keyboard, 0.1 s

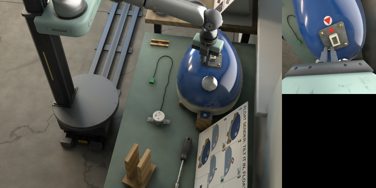R 217 1175 1048, 0 100 0, 89 0 -46, 9. Camera 1399, -3 80 60, 100 4 0

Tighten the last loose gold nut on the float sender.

> e11 x9
